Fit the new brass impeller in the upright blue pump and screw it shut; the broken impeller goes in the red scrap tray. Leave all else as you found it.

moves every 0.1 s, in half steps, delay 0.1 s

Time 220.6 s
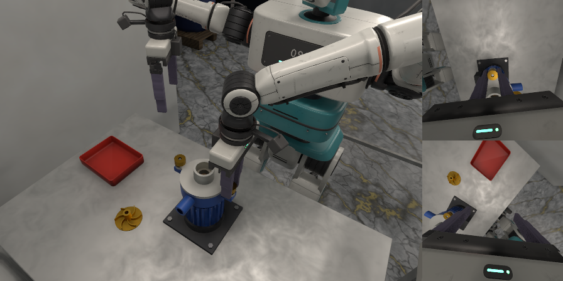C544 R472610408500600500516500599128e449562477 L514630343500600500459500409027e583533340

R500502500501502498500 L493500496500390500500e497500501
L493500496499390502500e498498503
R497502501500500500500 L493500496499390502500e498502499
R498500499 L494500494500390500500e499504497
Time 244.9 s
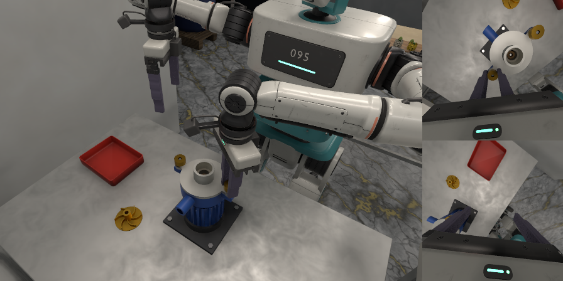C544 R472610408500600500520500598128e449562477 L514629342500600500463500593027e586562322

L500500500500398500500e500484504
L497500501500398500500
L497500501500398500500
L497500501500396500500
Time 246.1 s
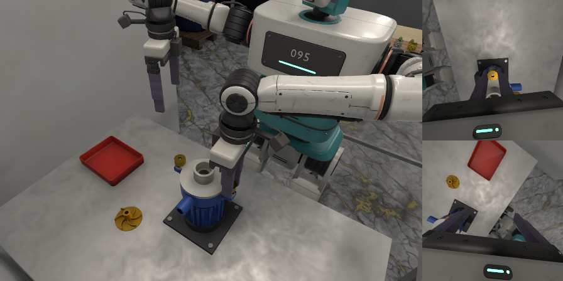C544 R472610408500600500519500598128e449562477 L515629342501600500461500408027e586551326

L494500499499398502500
L492500497499398502500
L492500497499396502500e495474516
L493500496499396502500e496470518
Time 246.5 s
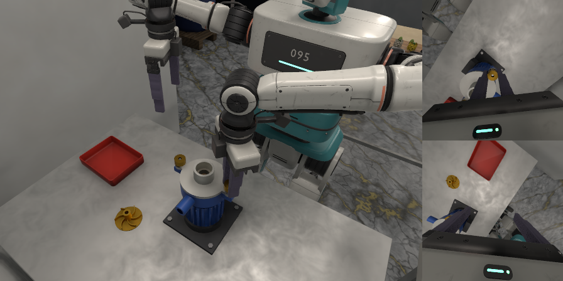C544 R472610408500600500519500598128e449562477 L515629343501600500537500407027e586548328

L493498496499394502500
L493498496498392499500
L494496494498390499500
L496494495497390501500
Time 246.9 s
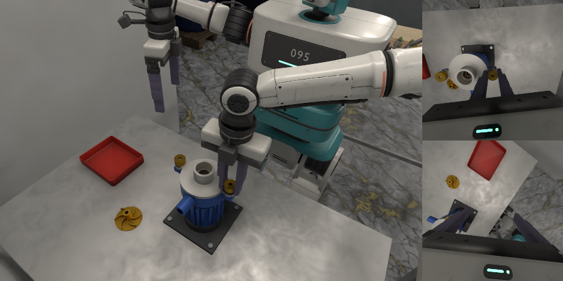C544 R472610408500600500519500598128e449562477 L514629343501600501593500463027e585542331

L496494495497390501500
L496494495500390500500
L498494496500390500500e493468531
L498494496497398501500
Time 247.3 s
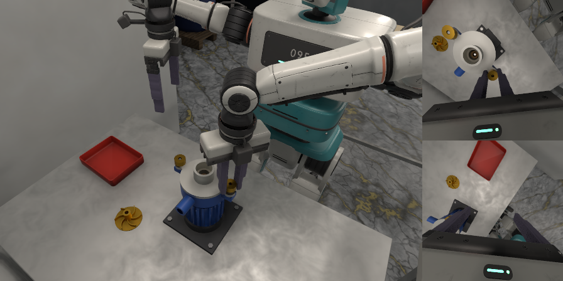C544 R472610408500600500520500598128e449562477 L514628343500600501589499545027e585537336

L498496496497438501500
L499498497500480500500
L499500497500496500500
hold
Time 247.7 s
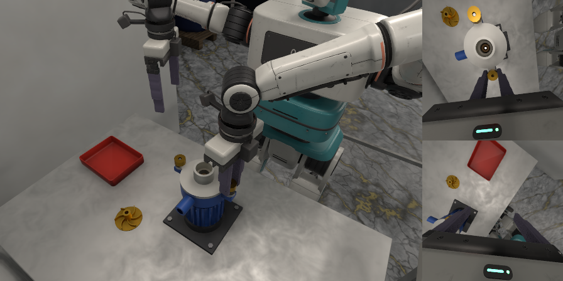C544 R472610408500600500519500598128e449562477 L514628343500600501566499576027e583532340

hold
L499476497500504500500
L504454498500506500500
L522454499499512502500
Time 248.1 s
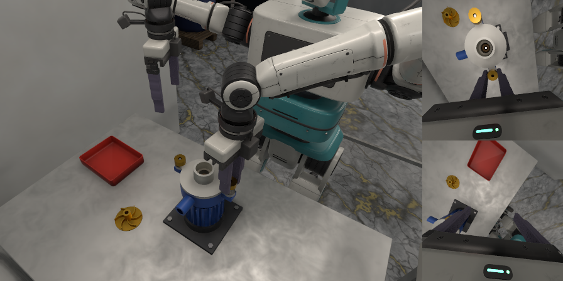C544 R472610408500600500519500598128e449562477 L514625342500600501566500575027e584532340

L542470505500520500500
L564502507500528500500
R500500496 L580532507500532500500
R507498474 L583552507501534498500
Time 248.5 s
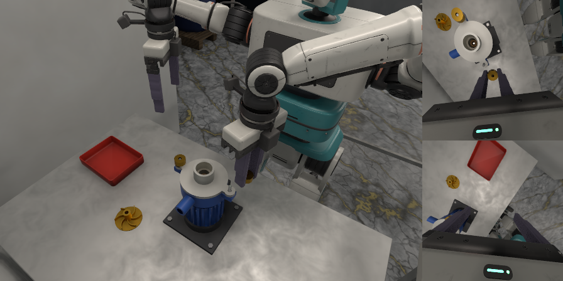C544 R472610408500600500520500598128e449562477 L525622343499600500578501563027e593527339

R513496449500500500460 L577560508501536498500
R517496428500500500460 L573568508501534498500
R522496415500500500460e505466416 L570570508501534498500e538534462
R523498410500500500460 L565574505500534500500e535554451
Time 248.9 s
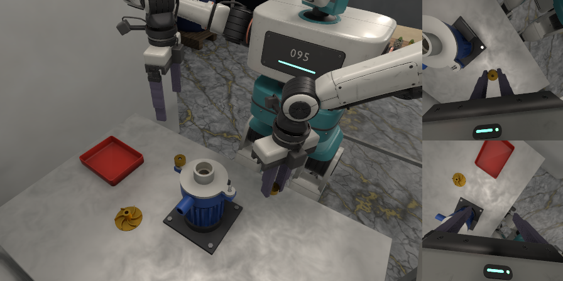C544 R475610396500600500519500598111e448558467 L542636345500600500592500540027e605529333

R524498409499500502460 L561578505500534500500e536570445
R523504410497500501460 L555582506500534500500e534586446
R522510412 L548584506500534500500e531596451
R520518418 L540588504498534499500e520594461
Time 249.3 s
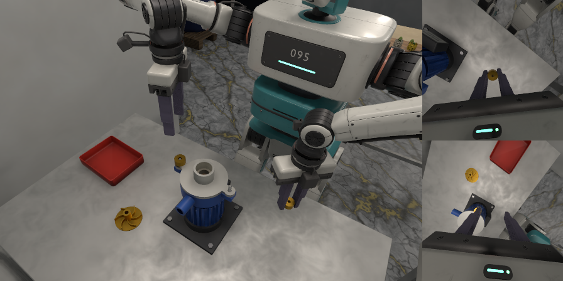C544 R480610376500600500519500598059e451552447 L555654346500600501599500514027e613544321

R518526429 L529588502500532500500e517592468
R510532457 L518574502500524500500e508580479
R503530483 L507558500499516502500e506562487
R498518499 L502540501499508502500e499542494
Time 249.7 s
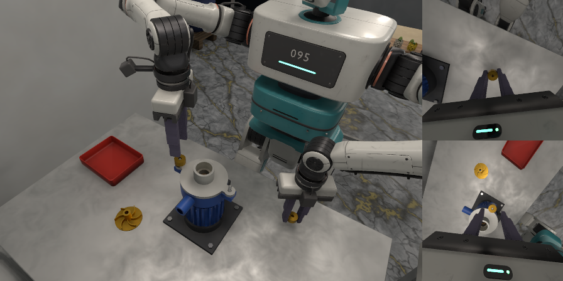C544 R483616363500600500519500598048e455553433 L561671347500600501600500493027e616564314

R500508500 L500528500
R500502500500500500500 L500514500500500500500
L500504500
hold
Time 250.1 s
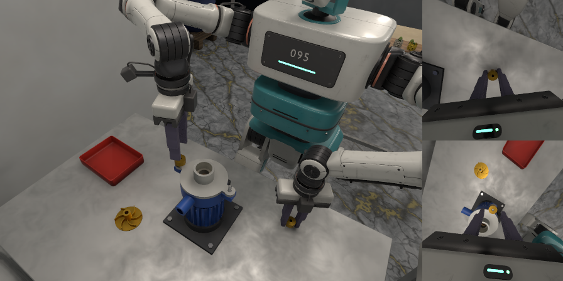C544 R483618363500600500520500598048e455554432 L561677347500600500600500491027e616571313

hold
R500516500 L500500500500500500521
R500534500
R499542502
R500540500
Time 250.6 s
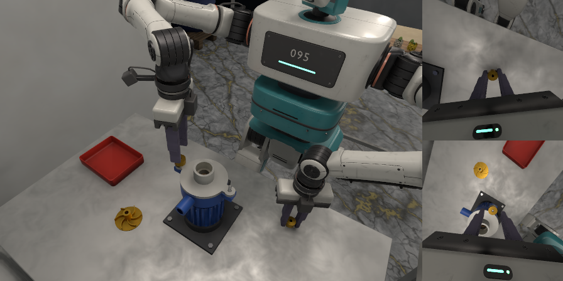C544 R483621363500600500519500598048e454556432 L561677347500600500600500491037e616571313

R500536500
R502532501
R500520500
R500506500
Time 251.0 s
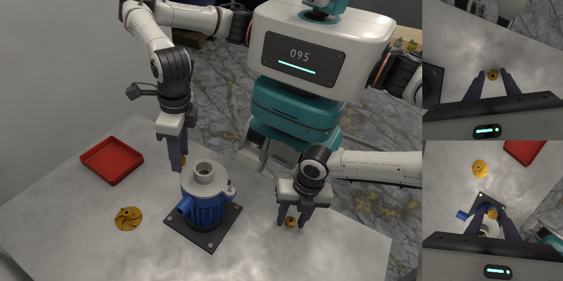C544 R483630363500600500519500598048e453560432 L561677347500600500600500491048e616571313

hold
R500498500500500500460
R500500500500500500460
R500500500500500500460
hold
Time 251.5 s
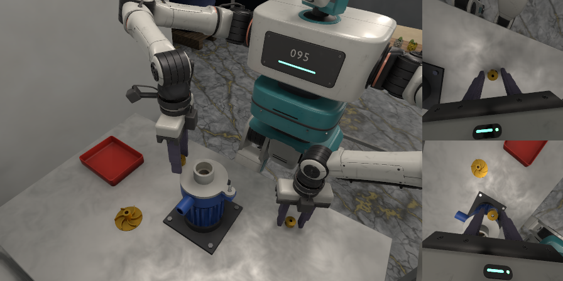C544 R483630363500600500519500598048e453560432 L561677347500600500600500491048e616571313

R500500500500500500466
hold
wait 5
R500500500500452500500 L498476499500502500500
R500500500500406500500 L499450497500504500522
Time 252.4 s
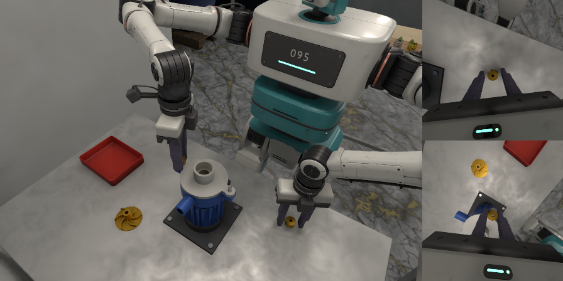C544 R483630363500600500519500598027e453560432 L561677347500600500600500491048e616571313

R500500500500392500500 L498430492500514500500
R499500497500392500500 L497416486500526500500
R499500497500390500500 L493408477500534500500e527448514
R501500498500390500500 L491406469499536497500
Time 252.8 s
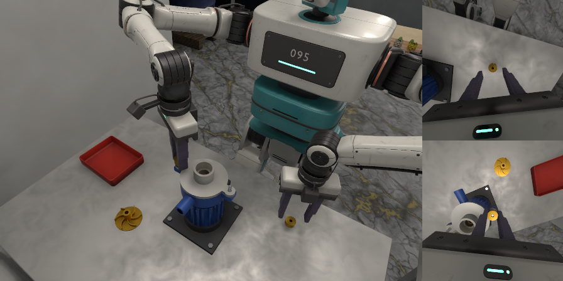C544 R483630363500600500446500584027e453563432 L560662345500600500598500480069e621563314

R502500497500392500500e500506496 L488406462501534498500
R502500497500392500500 L488408459500534500500
R502500497500390500500 L487410457500536500500
R502500497500390500500 L486410454500536500500
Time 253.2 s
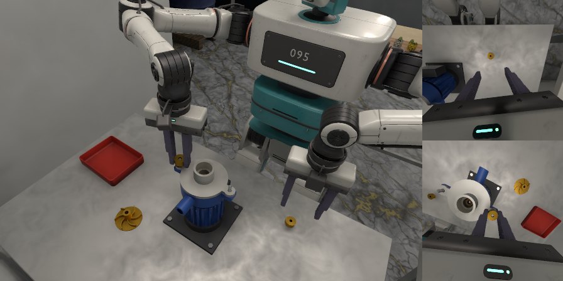C544 R483630363500600500401500517027e452565431 L558641338500600500589500454070e628554317

R504500498500390500500e499502502 L486412451500536500500
R504500498500390500500 L486418451498534499500
R504500498500390500500 L487436457498528499500
R504500498500390500500 L491456466500522500500
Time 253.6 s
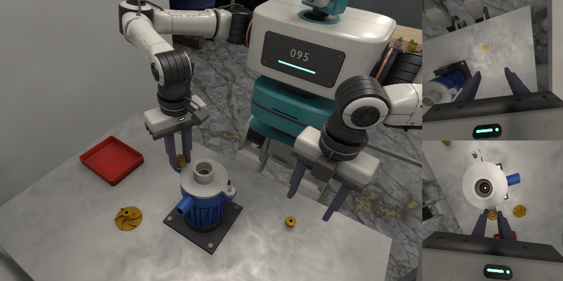C544 R483630363500600500422500438027e452566431 L555621327500600500573500432070e630549319

R506500499500390500500 L495478481500512500500
R506500499500390500500 L500494493
R504500500500390500500
R504500500500390500500e500500500
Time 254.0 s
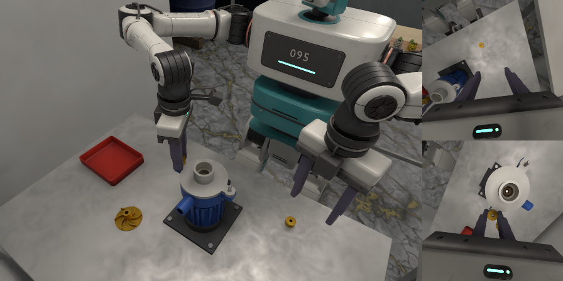C544 R483630363499600500494500400027e452569431 L553615322500600500566500425070e629548319

R504500500500390500500
R504500500501390498500
R503500502501390498500
R503500502500390500500
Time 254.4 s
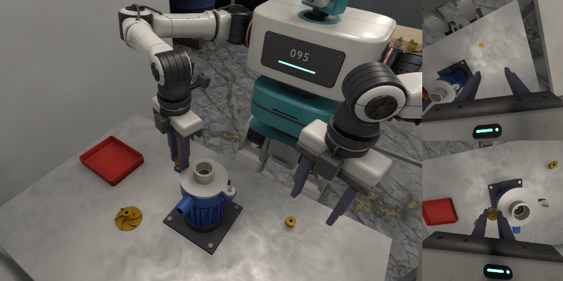C544 R483630363500600500570500429027e452570431 L554615322500600500566500425070e629548319

R503500502500390500500
R503500502501398498512
R502500501501436498500
R502500501500476500500
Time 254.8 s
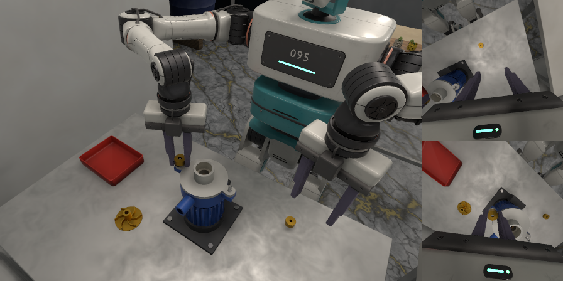C544 R483630363500600500600500502027e452572431 L554615322500600500566500425070e629548319

R502500501500496500500
R502500501500508500500e500490504 L500500500500508500500
R500500500501548498500 L500500500500546500500e498502499
R500500500500588500500 L500500500500586500500
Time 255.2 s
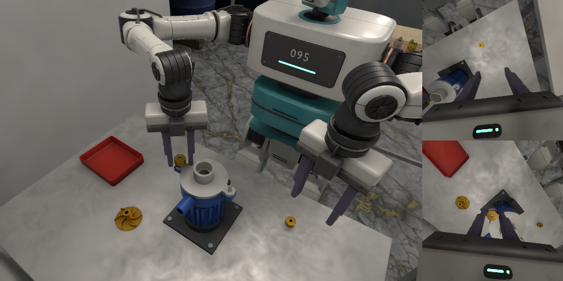C544 R484630363500600500599500510039e452571431 L554615322500600500564500423070e629549319

R500500500500606500500 L500500500500604500500
R500500500500610500500 L500502500500606500500
R500500500500610500500 L500500500500606500500e498510496
R500500500500608500500 L500500500500608500500
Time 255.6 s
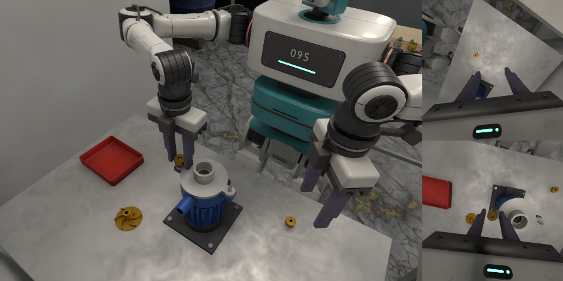C544 R484630363500600500580500440039e452570431 L554615322500600500497500400070e629552318

R500500500500608500500 L500500500500608500500
R500500500500610500500 L500502500500606500500
R500500500500610500500 L500500500498606499500e498510496
R500500500498610499500 L500500500498608499500
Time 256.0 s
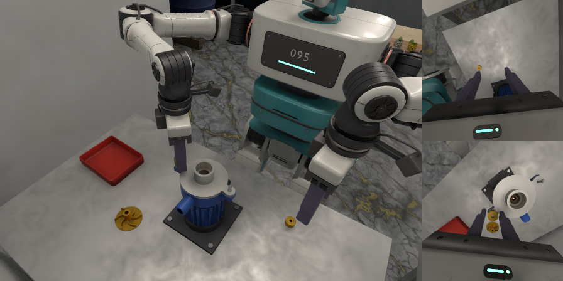C544 R484630363499600500509500400039e452569431 L554615322500600500425500434070e628555317

R500500500498610499500e501488503 L500500500500608500500
R500500500501608498500 L500500500500608500500
R501498498500608500500 L500500500500608500500
R500500500500610500500 L500500500501600498500e497508498
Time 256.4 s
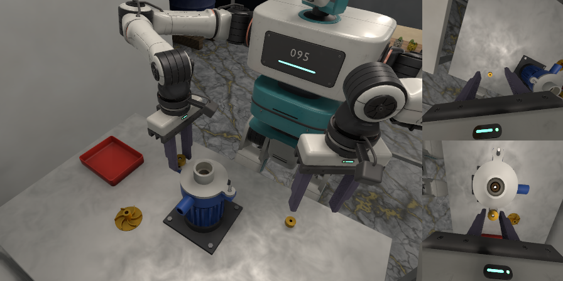C544 R484630363500600500432500427039e452567431 L554615322499600500401499511070e628558316

R500500500500610500500 L500500500500560500500
R500500500500610500500e503488499 L500500500500520500500
R501500498500608500500
R500500500500608500500
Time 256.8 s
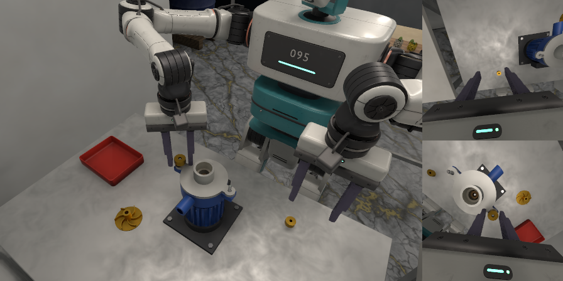C544 R484630363500600500400500502039e452565432 L554615322500600500417499555070e628559315

R500500500500610500500
R500500500500610500500e502484504
R500500500500610500500
R500500500500608500500
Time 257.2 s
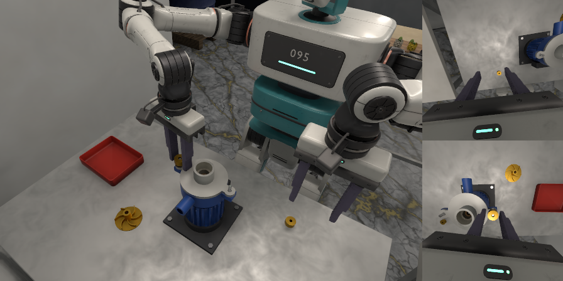C544 R484630363500600500434500576039e453563432 L554615322500600500417500555070e628559315

R500500500500608500500
R500500500500610500500
R500500500501610498500
R500500500501602498461
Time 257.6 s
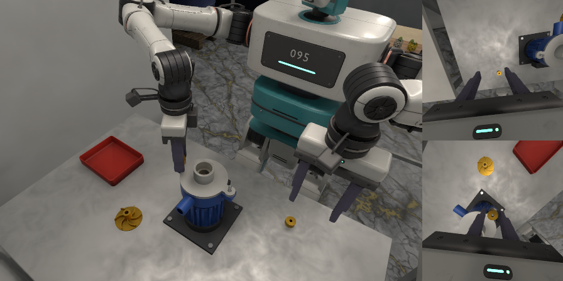C544 R484630363500600500512500599039e453560432 L554615322500600500417500555070e628559315

R500500500500568500500e503484502
R500500500500532500500
hold
R500498500500502500500
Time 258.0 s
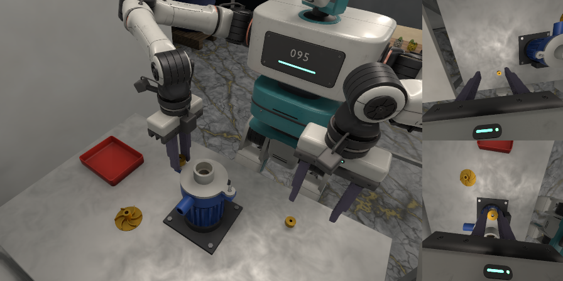C544 R484630363500600500561500579027e454558432 L554615322500600500417500555070e628559315

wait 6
R501498503
hold
hold
R502496501500454500500
R502496501500406500500
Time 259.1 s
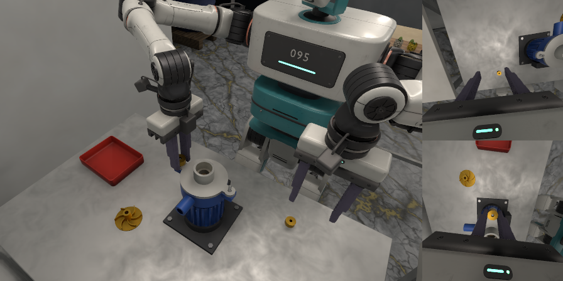C544 R484630363500600500558500582027e454558432 L554615322500600500417500555070e628559315

R502496501500390500500
R502496501500392500500
R500496500500392500500
R500496500500390500500
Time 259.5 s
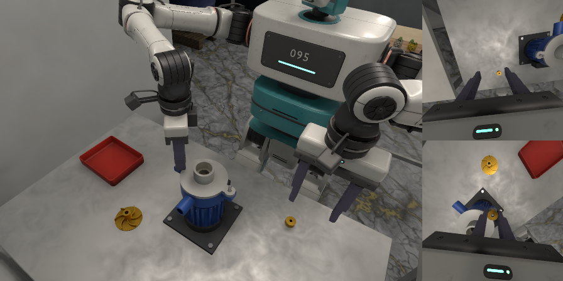C544 R484630363500600500480500598027e453561432 L554615322500600500417500555070e628559315

R500496500499390502500e499506497
R501496498499390502500
R501496498500390500500
R501496498498390499500
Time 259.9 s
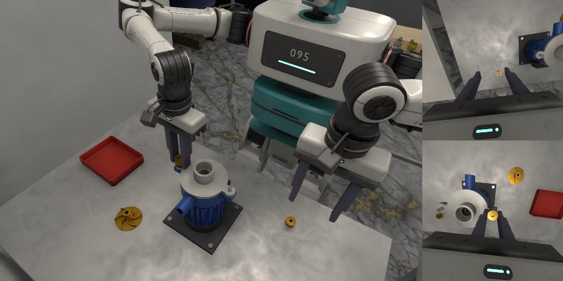C544 R484630363500600501414500550027e453564432 L553615322500600500417500555070e628559315

R501496498498390499500
R503496499498390499500e500502500
R504496498498392499500
R504496498498390499500
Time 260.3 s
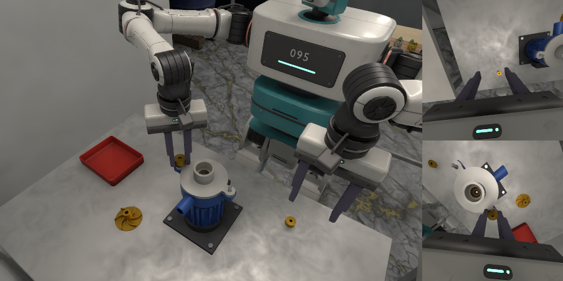C544 R483630363500600501405500469027e452566431 L554615322500600500417500555070e628559315

R504496498498390499500
R506496499498390499500
R506496499499390497500
R506496499499390497500e500500500
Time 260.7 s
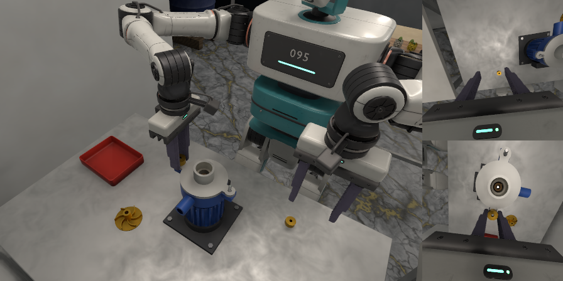C544 R483630363499600500459500409027e452568431 L553615322500600500417500555070e628559315

R506496499499390497500
R504496500501390498500
R506496501501390498500
R506496501501390498500
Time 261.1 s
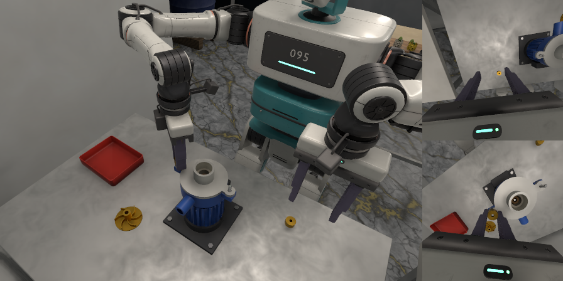C544 R483630363499600500540500408027e452569431 L553615322500600500417500555070e628559315

R506496501501390498500
R505496503501390498500
R505496503501390498500e500500500
R505496503501398498512
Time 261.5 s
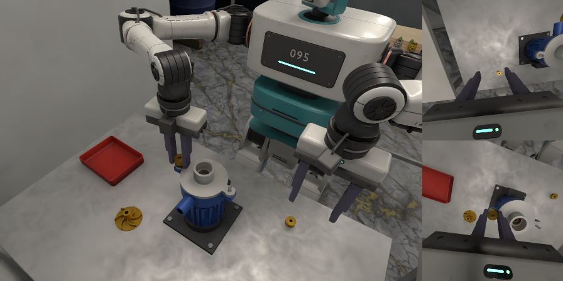C544 R483630363500600500595500469027e452571431 L554615322500600500417500555070e628559315

R503496502501436498500
hold
hold
hold
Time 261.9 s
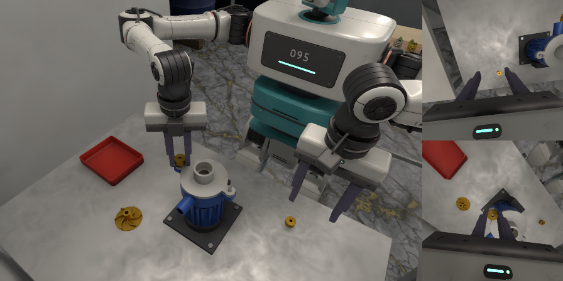C544 R484630363500600500600500507035e452571431 L554615322500600500417500555070e628559315

R501500503500500500500
R499502502500508500500
R500502500500546500500
R500502500500588500500
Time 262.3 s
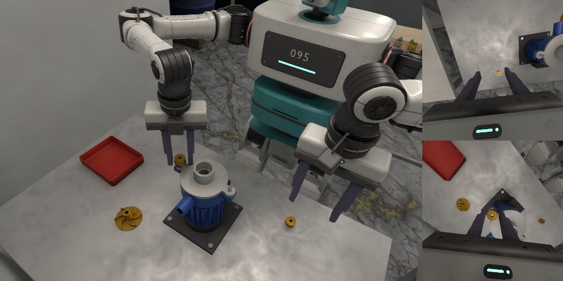C544 R484629363500600500600500499039e452571431 L554615322500600500417500555070e628559315

R500500500500606500500
R500500500501608498500
R502500501501610498500e501486503
R502500501500610500500
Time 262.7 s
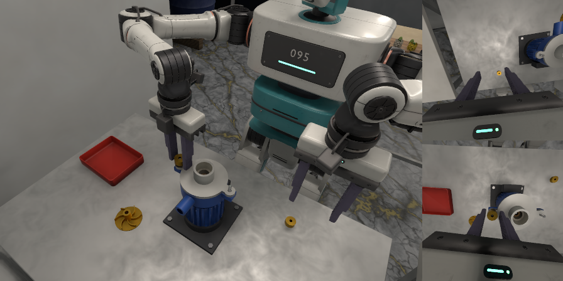C544 R484630363500600500570500428039e452571431 L554615322500600500417500555070e628559315

R500500500500610500500
R500500500500610500500
R498500499500608500500
R500500500500608500500
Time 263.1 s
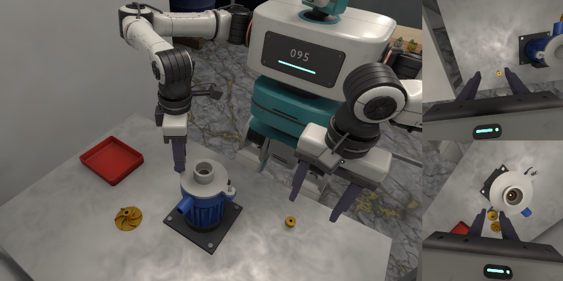C544 R484630363500600500493500400039e452568431 L554615322500600500417500555070e628559315

R500500500501610498500
R500500500500610500500e502488501
R500500500500608500500
R500498500500608500500
